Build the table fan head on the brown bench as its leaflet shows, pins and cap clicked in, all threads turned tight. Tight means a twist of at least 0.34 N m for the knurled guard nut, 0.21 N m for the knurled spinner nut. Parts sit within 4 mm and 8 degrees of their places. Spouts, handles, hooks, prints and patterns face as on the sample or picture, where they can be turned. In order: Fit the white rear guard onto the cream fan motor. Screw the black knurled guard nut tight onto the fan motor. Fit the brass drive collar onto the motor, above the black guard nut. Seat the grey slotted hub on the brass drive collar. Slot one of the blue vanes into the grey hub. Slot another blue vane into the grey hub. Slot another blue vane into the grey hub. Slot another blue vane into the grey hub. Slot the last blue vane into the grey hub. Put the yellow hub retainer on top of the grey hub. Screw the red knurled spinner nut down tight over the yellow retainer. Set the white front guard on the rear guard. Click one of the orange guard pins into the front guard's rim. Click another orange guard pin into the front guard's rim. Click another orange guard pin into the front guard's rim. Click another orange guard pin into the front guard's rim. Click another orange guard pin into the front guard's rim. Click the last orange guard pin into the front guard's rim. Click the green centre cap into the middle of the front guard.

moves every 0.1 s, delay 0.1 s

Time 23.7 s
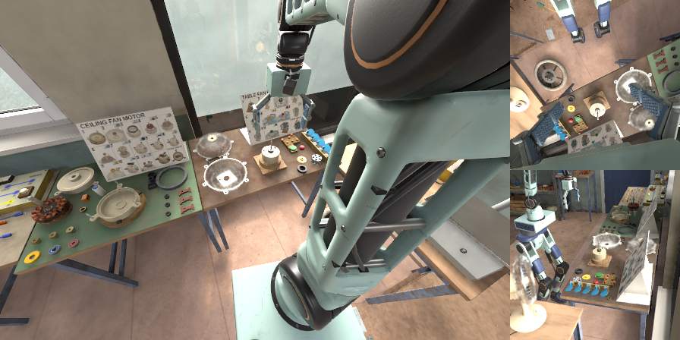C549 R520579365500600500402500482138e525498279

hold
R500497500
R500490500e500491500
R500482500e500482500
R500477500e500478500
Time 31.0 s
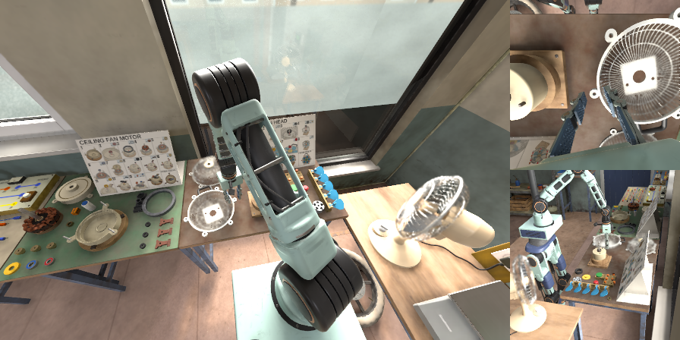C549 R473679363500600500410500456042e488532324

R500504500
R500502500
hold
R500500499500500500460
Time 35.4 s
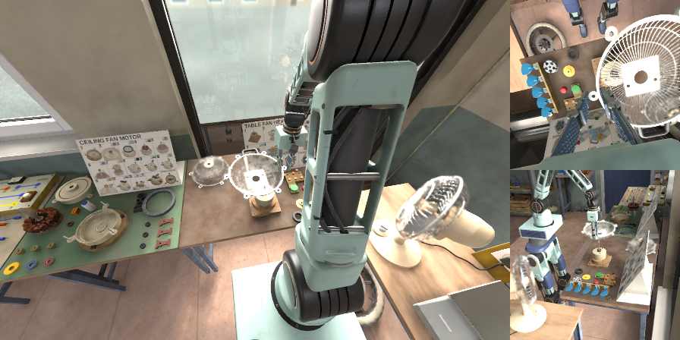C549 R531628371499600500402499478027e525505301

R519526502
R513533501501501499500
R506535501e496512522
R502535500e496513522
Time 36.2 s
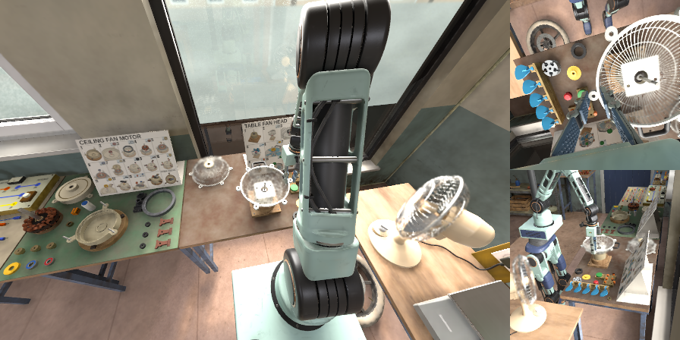C549 R539651372501600500402501481027e525513317

Re501501502
hold
hold
R500500500
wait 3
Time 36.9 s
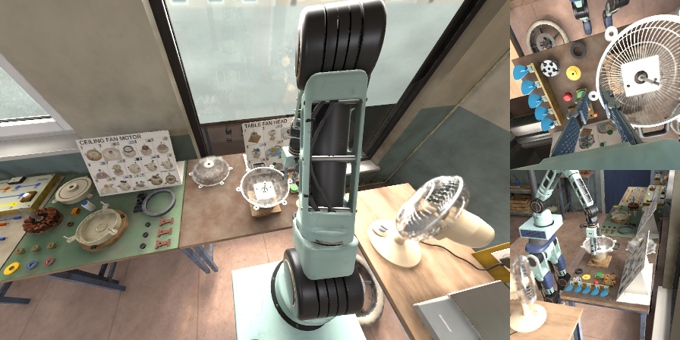C549 R539652372501600500402501481027e525514318

R500503500
R499507500
R499509500
R500508500
R500506500
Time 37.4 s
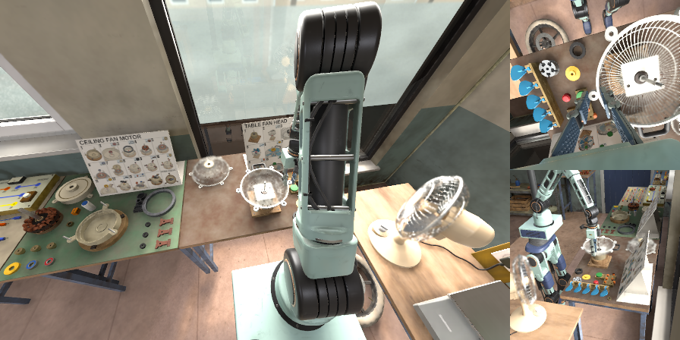C549 R539655372501600500402501481027e525516320

R500504500
R500503500
hold
hold
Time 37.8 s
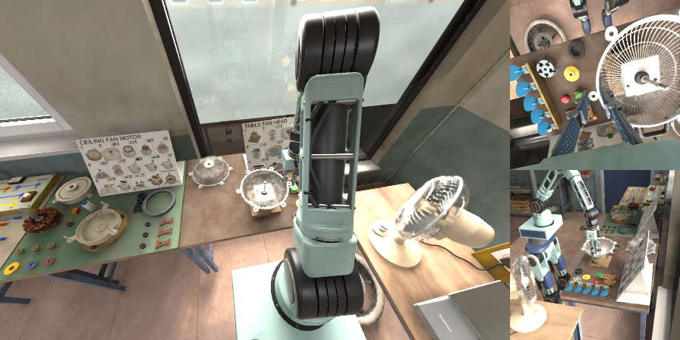C549 R539657372500600500402500481027e526517321

R500501500
R500500500500500498516
hold
hold
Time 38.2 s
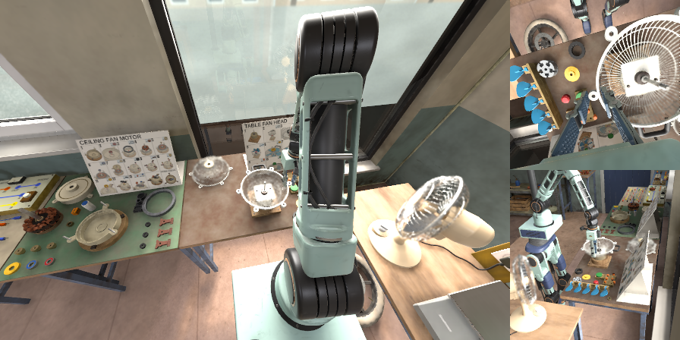C549 R539657372501600500402501481034e526516321

R500500500500500500500
R500498500
R500490499
R501481498500498500526
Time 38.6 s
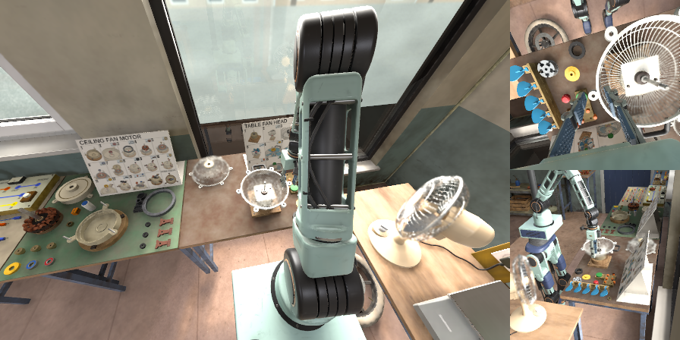C549 R539656371501600500402501481043e526516321

R504474492500493500500
R507474486500486500500
R512489476500477501500
R515510469499469501500
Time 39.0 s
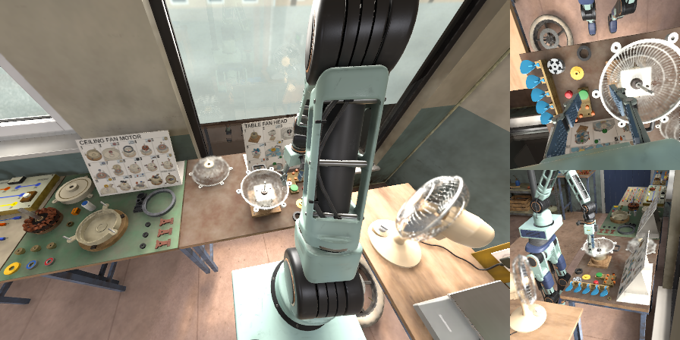C549 R541646367501600501406501465069e527510312

R517527466499466500500
R517537465499465500500
R515544469499469500500
R513547474499474500500
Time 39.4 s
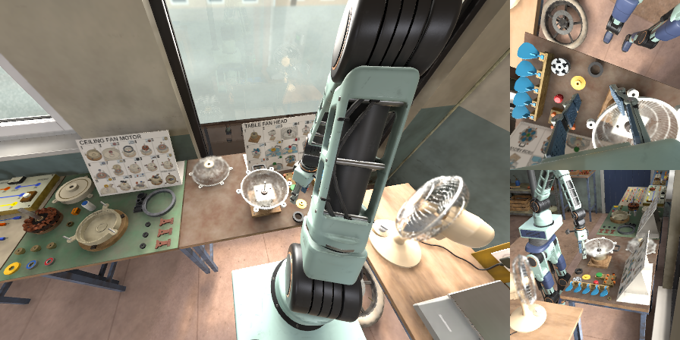C549 R549658352500600500435501424069e536510312

R508542483500483500500
R505535490500490500500
R503524495
R501516498500499500500
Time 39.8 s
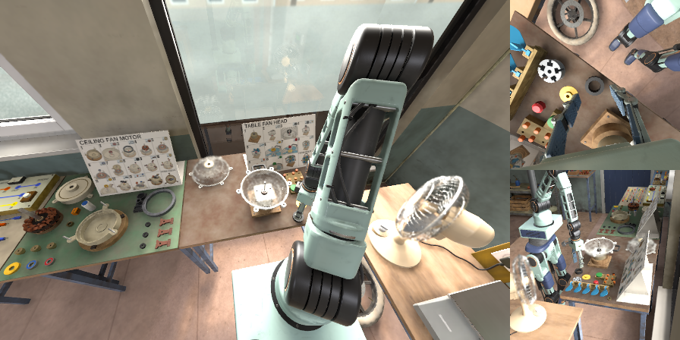C549 R552676346500600500454500411069e546520323

R500510499
R500506500
R500503501
hold
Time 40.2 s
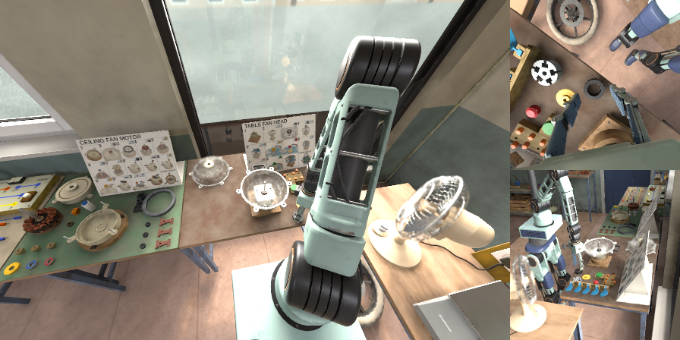C549 R552680345500600500454500411069e547524327

hold
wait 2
R501508500
R502515500
R502516500
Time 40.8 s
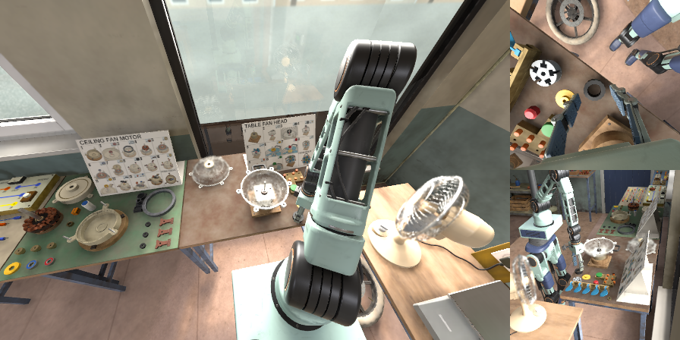C549 R552682346500600500454500411069e548526328

R501513500
R500509500
R500505500
R500502500
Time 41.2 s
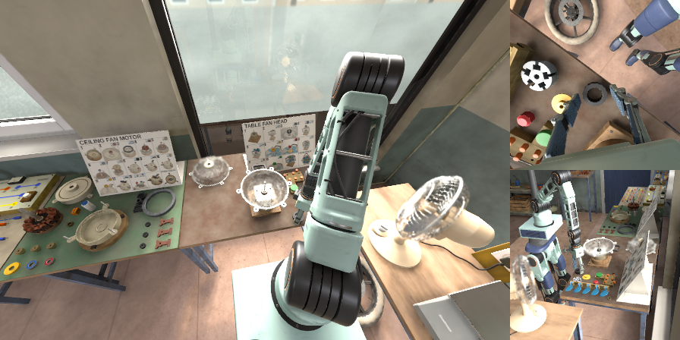C549 R552687346500600500454500411069e549531332

hold
hold
R500500500500499500460
R500500500500499500460
R500500500500500500460
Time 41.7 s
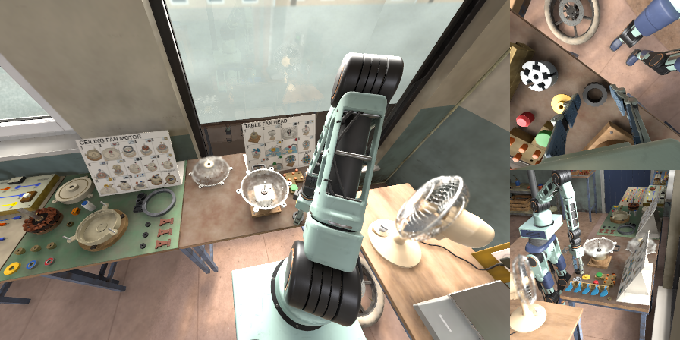C549 R552687346500600500455500411069e549531333

R500500500500500500460
R500500500500500500460
R500500500500500500490
R500500500500500500490
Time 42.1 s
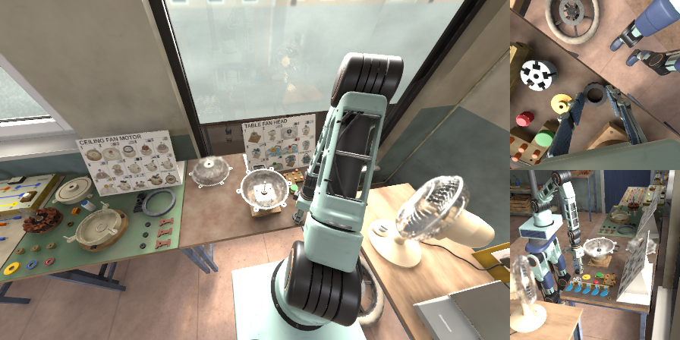C549 R552687346500600500455500411052e549531333

R500500500500500500490
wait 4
R500489500
R500476500
R500460500
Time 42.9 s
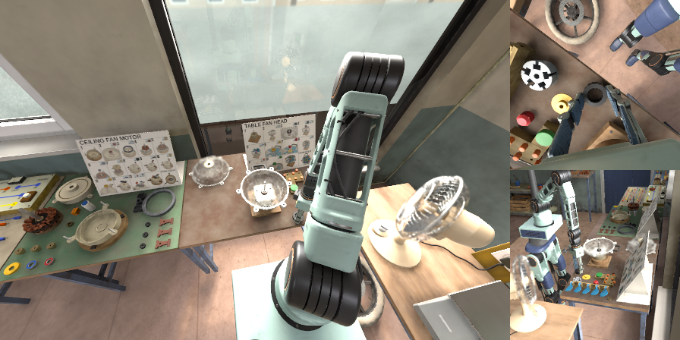C549 R552686345500600500455500411051e549529331

R499448500
R499440501
R498439501499497500500
R489447506499483501500e483473456
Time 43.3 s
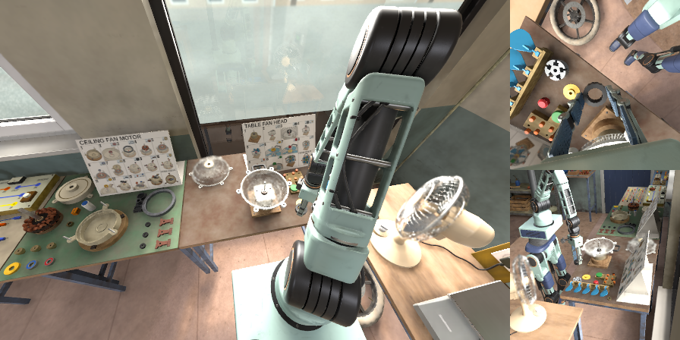C549 R552665346500600501455501411051e544513314

R478458511499467501500e485483468
R470472515499457500500
R467482517500451500500
R466486518500448501500
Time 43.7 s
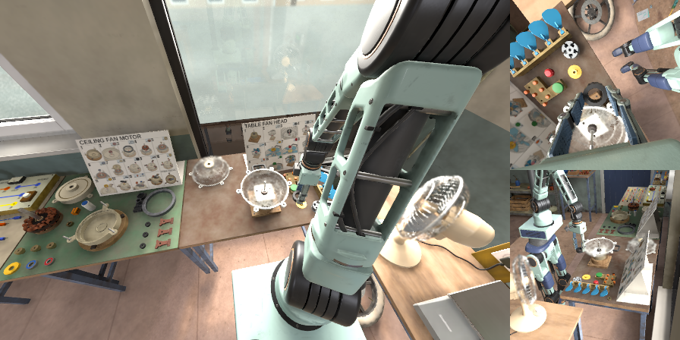C549 R544646349501600500496500400051e538504299

R466487517500448501500
R466487516500449501500
R465487516500449501500
R466487517500449501500
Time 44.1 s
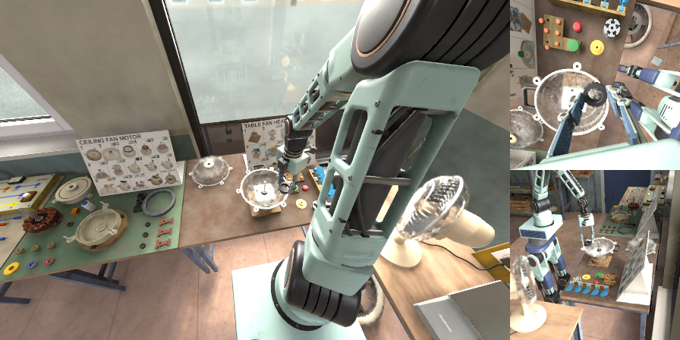C549 R529640357501600500568499427051e537504299

R467488517500449501500
R469495515500453501500
R474505513500460501500
R484522508500474501500
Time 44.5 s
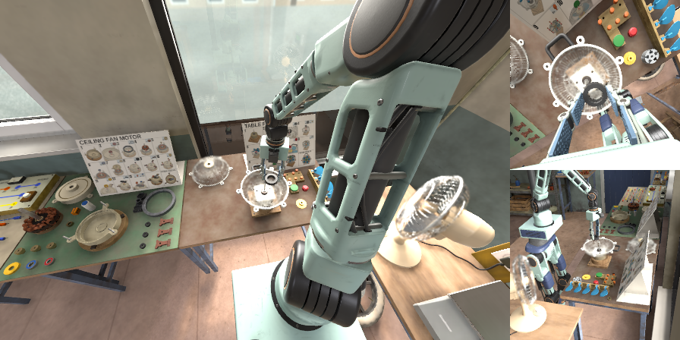C549 R515635364501600500600499493051e537506303

R493536504500489501500
R499541501
R500539499501500500500
R500529499
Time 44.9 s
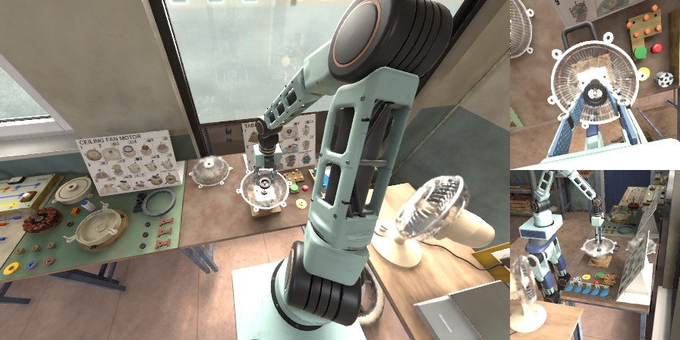C549 R510648366500600499598501518051e538513315

R500519500
R501511500
R501507499
hold
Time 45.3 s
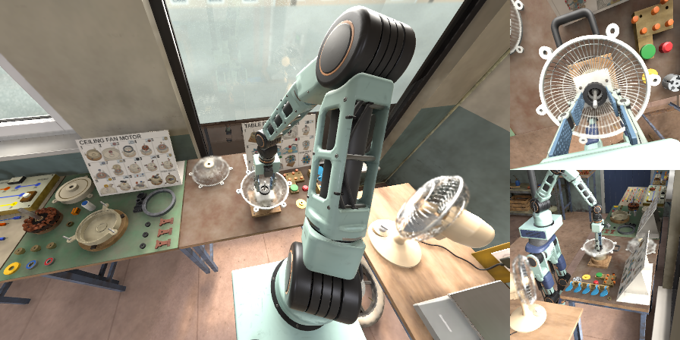C549 R510658366500600500598500518051e537517321

hold
hold
hold
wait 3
R499503502
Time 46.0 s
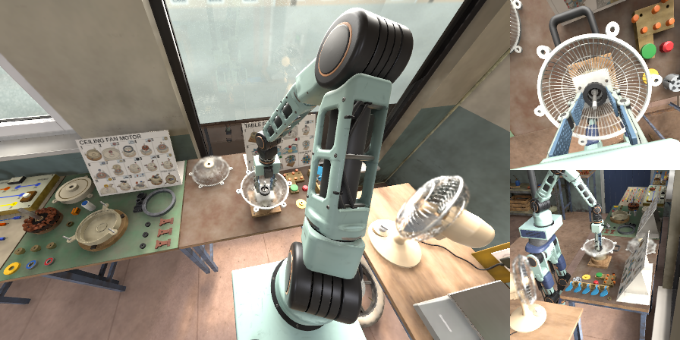C549 R510659366500600500598500518051e537518322

R499505503
R500505502
R500504500
hold
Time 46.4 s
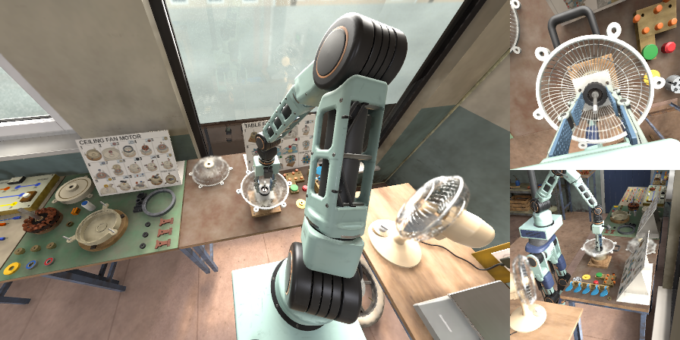C549 R510660366500600500598500517051e537519323

R500503500
hold
hold
R500502500500513500500
R500501500500528500500
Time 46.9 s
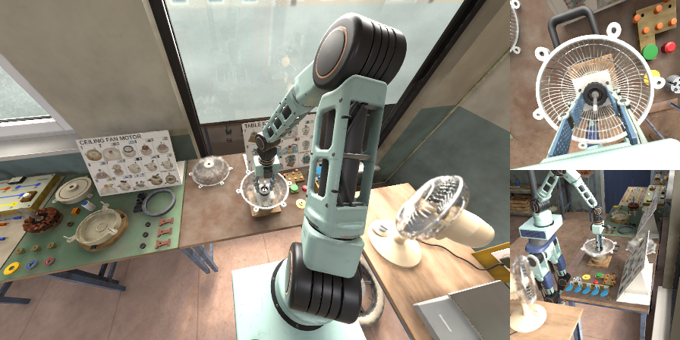C549 R510660367500600500599500515051e537519324

R500501500500541499500
R499501500500551499500
R499501500500555499500
R499501500500557499500e475497496
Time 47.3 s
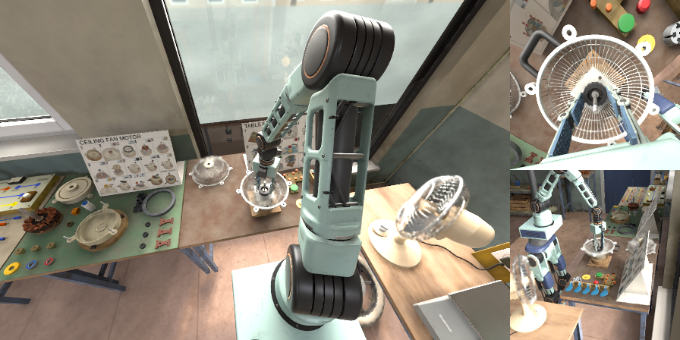C549 R510660366499600500587500451051e531518323

R499501500500557499500
R499501500500557499500
R498501501500557499500
R498500501500557499500
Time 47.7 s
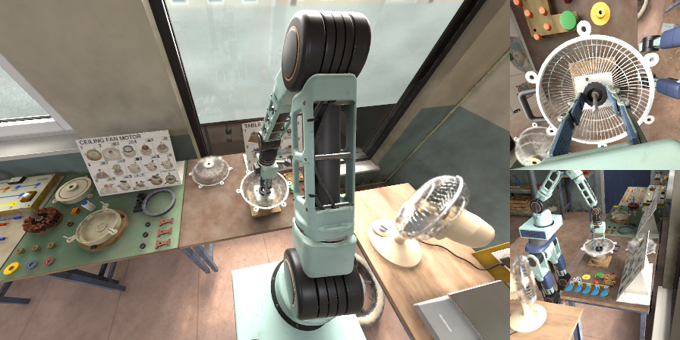C549 R511660366499600500521500402051e523517321

R498500501500558499500
R498500502500557500500
R498500502500557500500
R498500502501557500500
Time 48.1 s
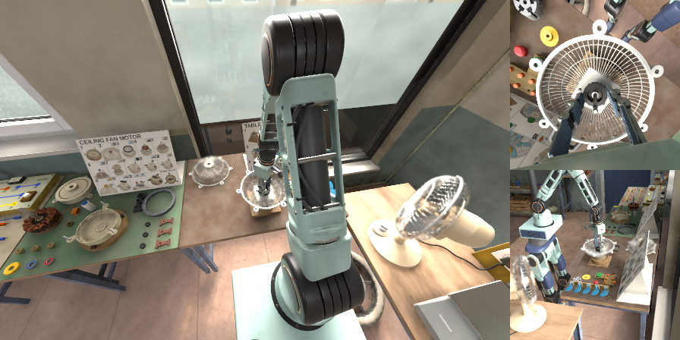C549 R511661366500600500440500420051e515517320

R498500502501558500500e476503496
R498500503501557500500
R498500503501557499500
R499500503501556499500
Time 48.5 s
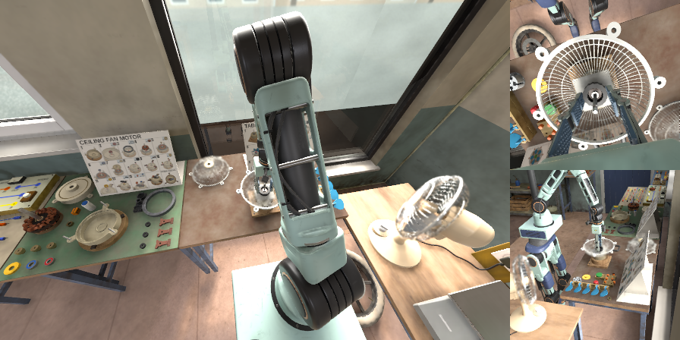C549 R511661366500600499400500494051e506518318

R499500503501557499500
R499500503501557499500
R499500503501557499500
R499499503500557499500
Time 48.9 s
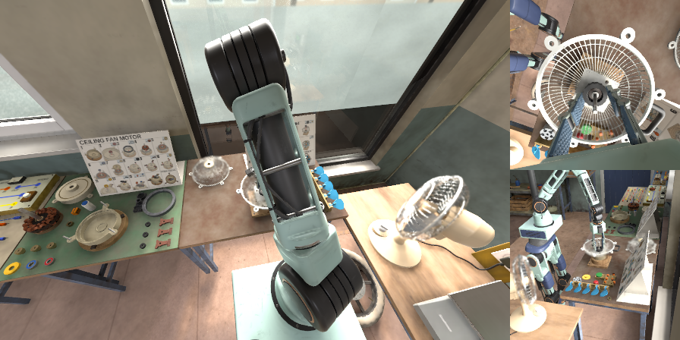C549 R510661366499600500430500571051e497520317

R499499503500557499500
R499499503500557499500e473512495
R499499503500557499500
R499499502500557499500
